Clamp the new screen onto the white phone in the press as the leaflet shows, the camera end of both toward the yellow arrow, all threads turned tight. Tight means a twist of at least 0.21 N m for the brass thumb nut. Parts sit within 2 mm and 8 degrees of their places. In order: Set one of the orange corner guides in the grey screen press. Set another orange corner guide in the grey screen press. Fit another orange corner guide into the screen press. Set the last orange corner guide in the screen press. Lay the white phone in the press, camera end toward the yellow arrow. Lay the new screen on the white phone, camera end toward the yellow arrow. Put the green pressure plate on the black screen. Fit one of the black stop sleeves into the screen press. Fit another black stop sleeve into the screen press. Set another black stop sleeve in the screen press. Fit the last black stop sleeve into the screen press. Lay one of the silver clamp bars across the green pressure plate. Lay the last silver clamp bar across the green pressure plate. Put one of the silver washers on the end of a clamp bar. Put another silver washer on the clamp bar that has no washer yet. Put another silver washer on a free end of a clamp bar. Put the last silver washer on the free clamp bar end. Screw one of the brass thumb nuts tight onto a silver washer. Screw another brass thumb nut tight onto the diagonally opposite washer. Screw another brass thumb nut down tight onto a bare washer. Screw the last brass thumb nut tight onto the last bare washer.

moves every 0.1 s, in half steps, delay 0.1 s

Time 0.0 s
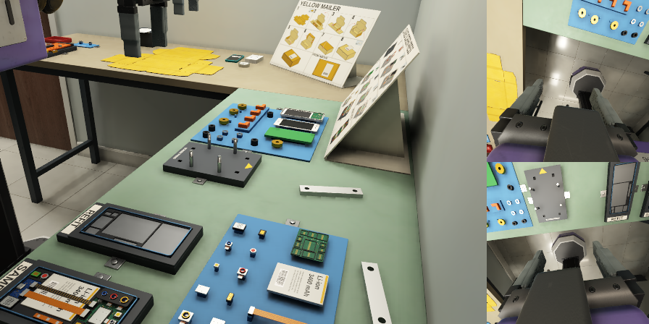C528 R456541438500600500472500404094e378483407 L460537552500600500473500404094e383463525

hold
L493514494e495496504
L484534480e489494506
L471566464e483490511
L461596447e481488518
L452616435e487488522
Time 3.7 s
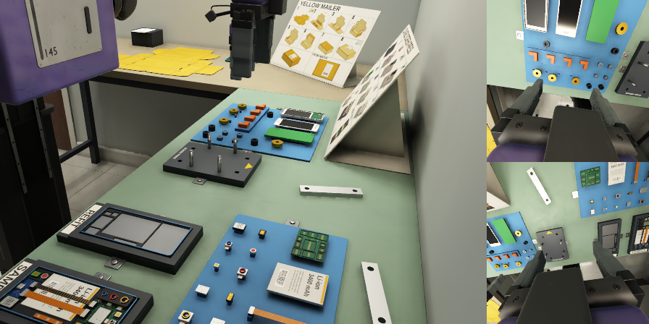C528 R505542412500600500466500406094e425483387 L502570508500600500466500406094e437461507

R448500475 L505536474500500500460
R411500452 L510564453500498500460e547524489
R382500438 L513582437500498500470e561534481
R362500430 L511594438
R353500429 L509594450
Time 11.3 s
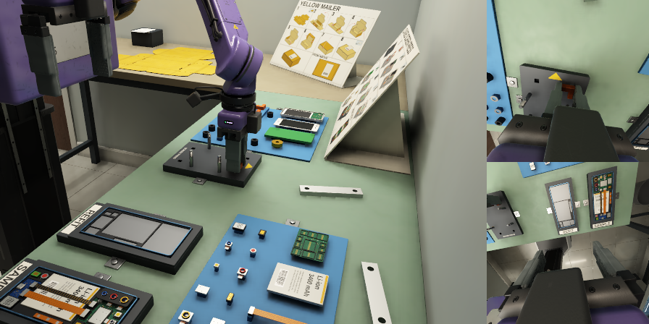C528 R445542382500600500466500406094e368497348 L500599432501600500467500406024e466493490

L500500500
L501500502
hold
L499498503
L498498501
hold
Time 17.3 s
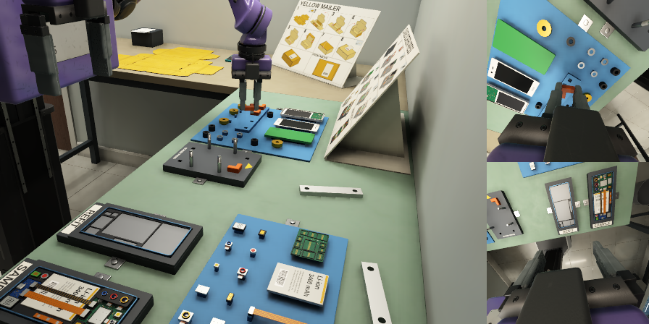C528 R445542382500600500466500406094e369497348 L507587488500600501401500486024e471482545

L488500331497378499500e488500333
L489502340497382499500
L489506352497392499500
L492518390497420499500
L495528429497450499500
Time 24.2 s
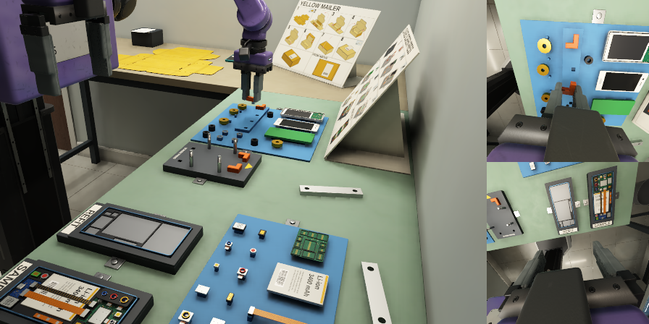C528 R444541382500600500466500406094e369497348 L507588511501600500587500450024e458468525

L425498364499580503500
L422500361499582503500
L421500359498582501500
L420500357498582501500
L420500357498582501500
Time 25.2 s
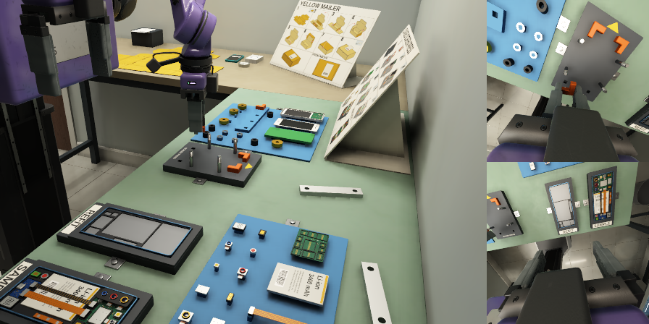C528 R444542382500600500466500406094e368497348 L475588453501600501487501401024e451469504

L466526438498534501500
L484524470498516501500
hold
hold
hold
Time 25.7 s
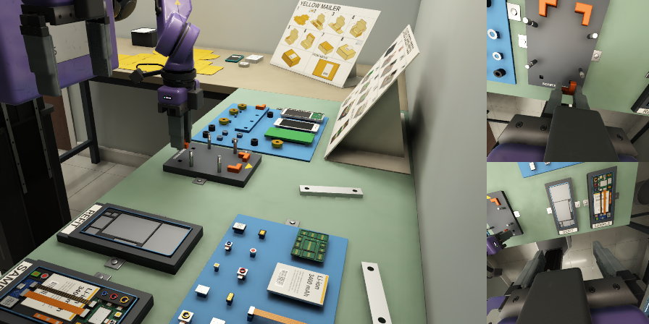C528 R445542382500600500466500406094e368497348 L470592443500600500467500405024e452474496

hold
L500512500
L500524500
L500534500
L500534500
L500530500e513516489
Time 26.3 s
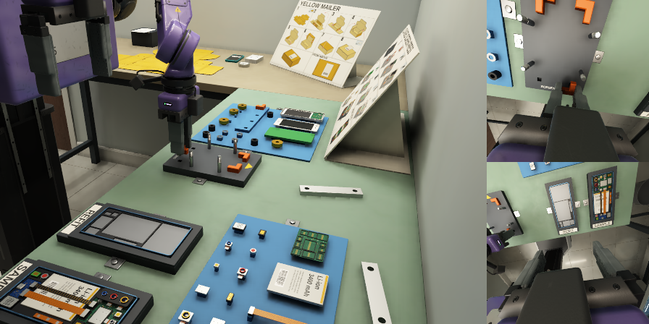C528 R444542382500600500466500406094e368497348 L470596443500600500467500405024e452476494

L501524502e513514495
Le513510499
hold
L500502500
hold
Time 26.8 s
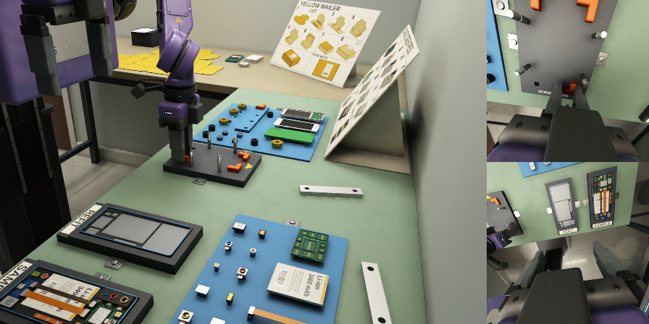C528 R445542382500600500466500406094e368497348 L470599443500600500467500405024e455478493

hold
L500504500
L500506500500500500511
hold
hold
hold
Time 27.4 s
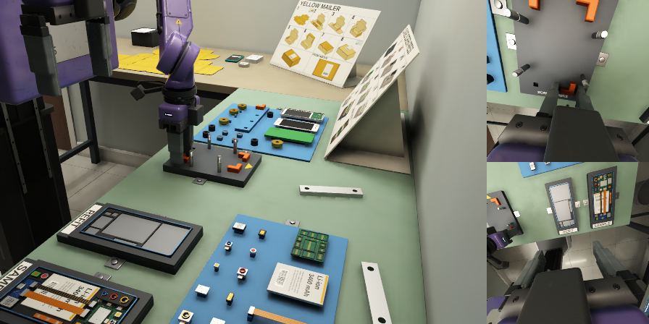C528 R444542382500600500466500406094e368497348 L470600443500600500467500405035e455479492

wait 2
L501474502
L502448506
L512430525
L526430552
L546452587
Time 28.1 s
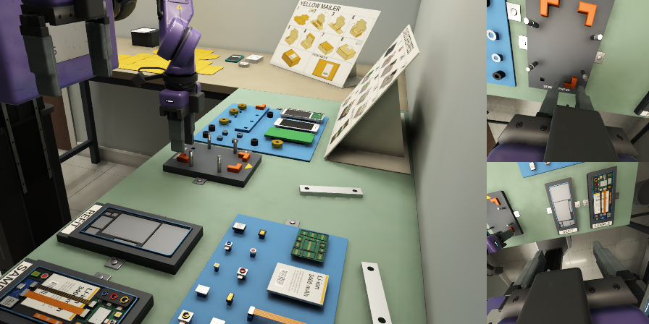C528 R444542382500600500466500406094e368497348 L471592445500600500467500405035e453475496

L564476617
L572494635e530482602
L575500643e530490606
L576500644e526496608
L577500646e519500606
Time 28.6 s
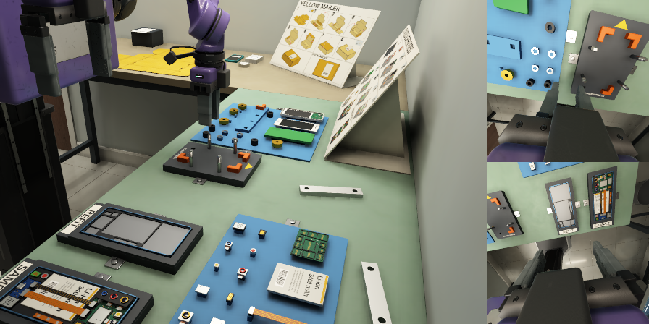C528 R445542382500600500466500406094e368497348 L484587470500600499467499405035e457469516

L577500646e514506606
L577502646e509510603
L579502646e507516602
L579502646e503522599
L579500646e500526596
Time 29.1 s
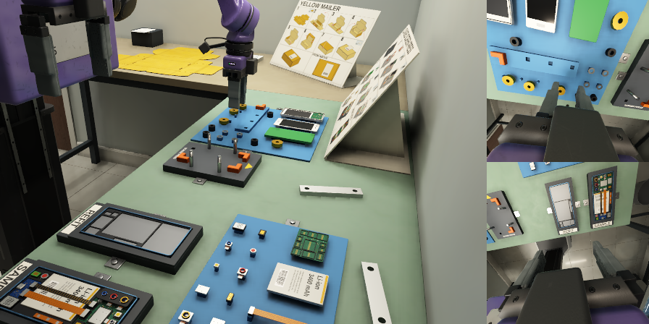C528 R444542382500600500466500406094e368497348 L500587500499600499467499405035e461470539

L578502644e498530591
L572510635e502534578
L565520621e508538561
L546534587e516536537
L528542551e519530516
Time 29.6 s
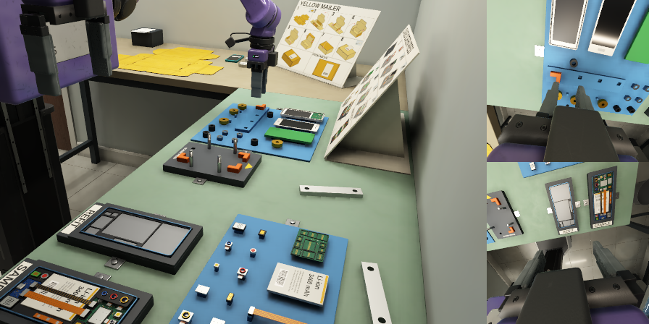C528 R444541382500600500466500406094e368497348 L515589528499600499467499405035e461477558

L513534523
hold
hold
hold
hold
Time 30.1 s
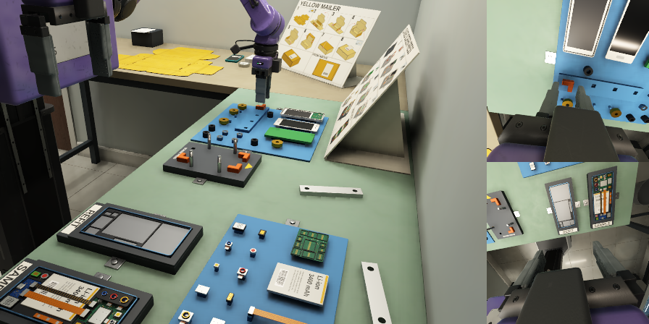C528 R444542382500600500466500406094e368497348 L518595532500600500467500405035e464482560

L500514500499502498500
L500526500499504498500
L499534498
L500532500
L500522500
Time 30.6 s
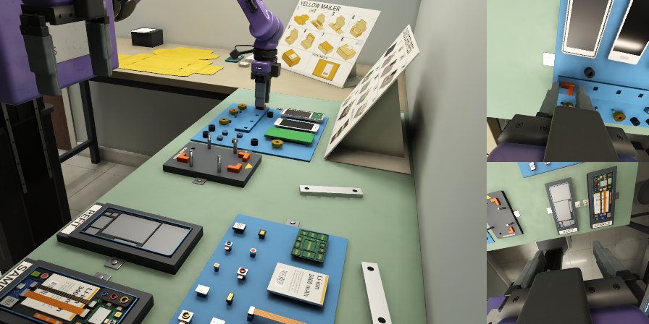C528 R444542382500600500466500406094e368497348 L518599532500600500466500406035e465483560

hold
hold
L500500500500500500465
hold
hold
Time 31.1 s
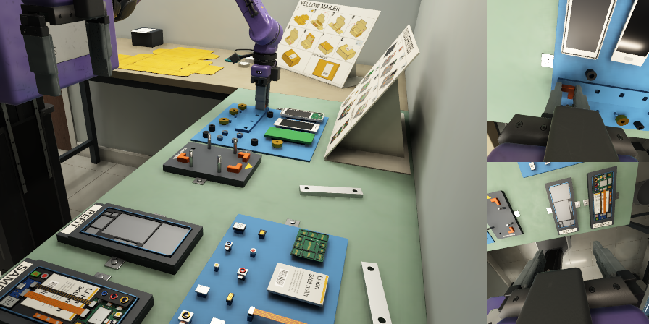C528 R444542382500600500466500406094e368497348 L518601532500600500466500406024e467484559

hold
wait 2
L500476500
L499452496500502500500
L493430488500514500500
L483426472500532500500e463470516
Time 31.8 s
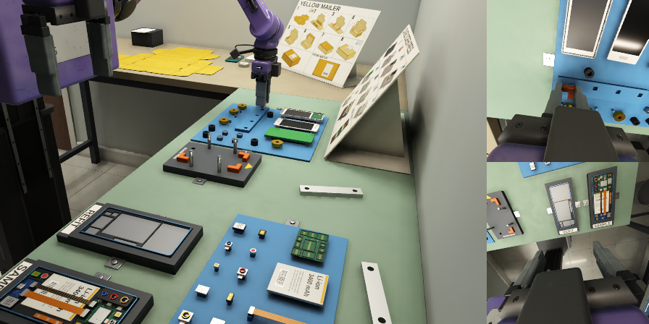C528 R445542382500600500466500406094e368497348 L518596532501600500465500406024e465483560

L469444447500562500500e473482514
L456470423501590502500e491496510
L446490403503612501500e505508502
L441498394500624500500e516514498
L437500391500628500500e523518493
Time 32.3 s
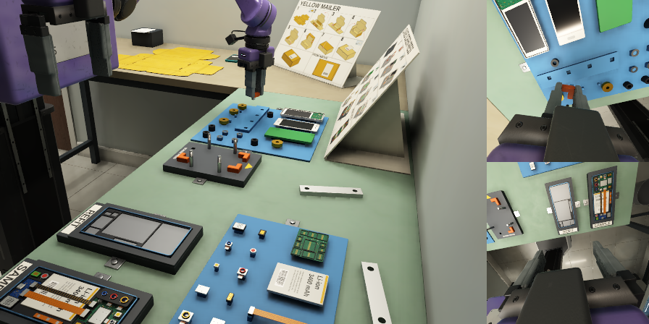C528 R444542382500600500466500406094e368497348 L510588518500600500421500439024e461479562

L437498389498628501500e529520485
L437500389498628501500e533522475
L437500389498630501500e537522467
L437500389498630501500e538522458
L437500389498630501500e540522448
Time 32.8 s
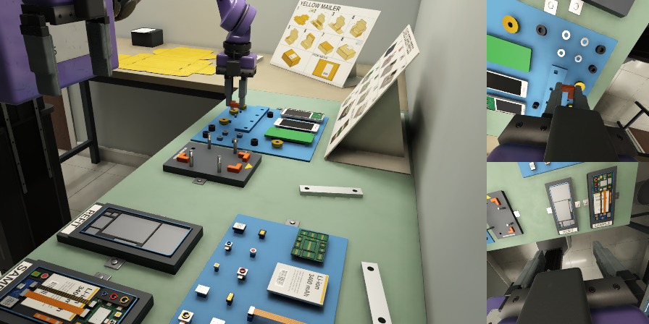C528 R444542382500600500466500406094e368497348 L497587495500600500404500529024e467483557

L437500389498628501500e539524440
L437500389498628501500e539526434
L437500389498628501500e539530428
L437500391498628501500e536534420
L441504396498622501500e532534421
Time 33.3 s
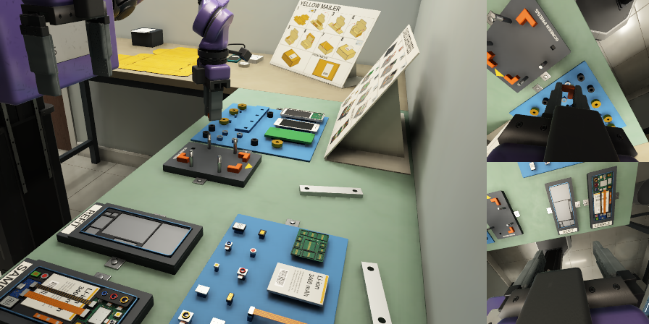C528 R444541382500600500466500406094e368497348 L483587472500600501468499595024e475488544

L448508407498610501500e527536425
L461518431498580501500e520534441
L475526456498548501500e515532456
L488524479498522501500
hold
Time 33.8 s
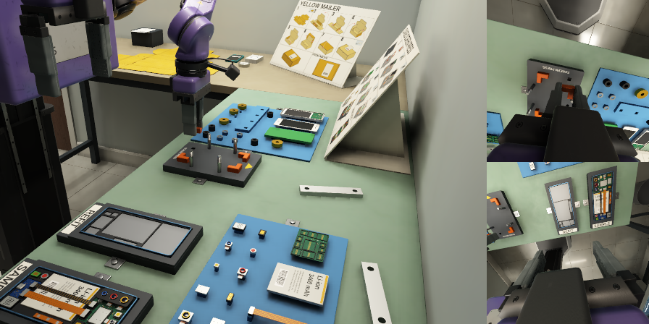C528 R444542382500600500466500406094e368497348 L474590456500600500531500595024e480494530

hold
hold
hold
L501514502
L503526501
L503536501
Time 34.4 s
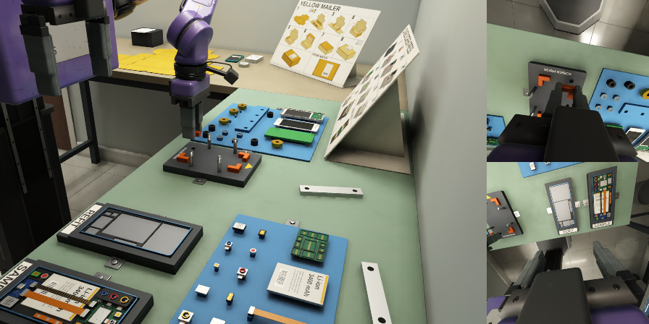C528 R444542382500600500466500406094e368497348 L474592455500600500533500595024e481496529

L502536499
L500530500
L500522500
L500512500
hold
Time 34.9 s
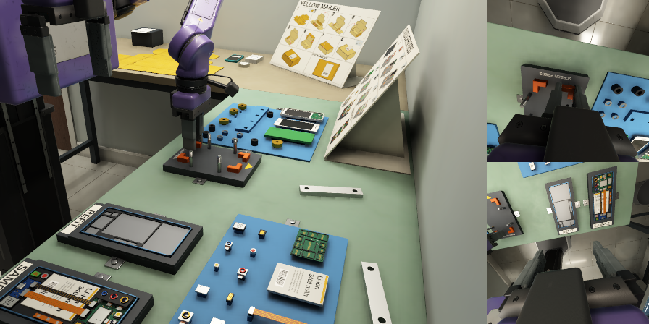C528 R444542382500600500466500406094e368497348 L475598455500600500533500595024e482499526

hold
hold
L498504501
L498506501502500499511
hold
L500504500
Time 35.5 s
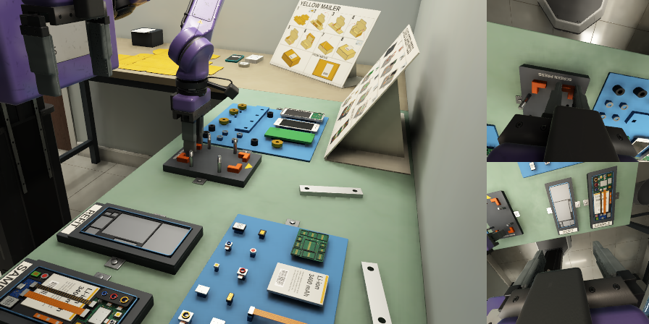C528 R445542382500600500466500406094e368497348 L475600455500600500533500595032e483500526

hold
hold
hold
L501474502
L503450503500500500533
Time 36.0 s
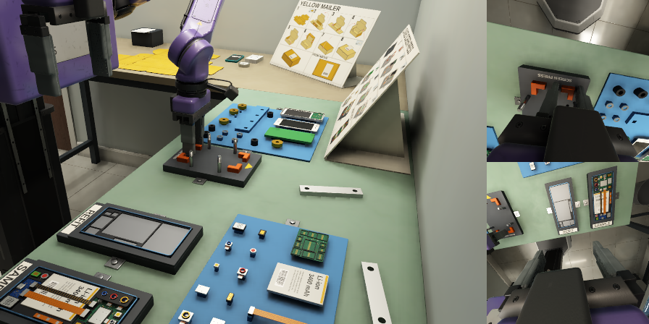C528 R444542382500600500466500406094e368497348 L475600455500600501533499595035e483500525

L517430517e489472545
L537430535
L568450562
L594474584
L608492600
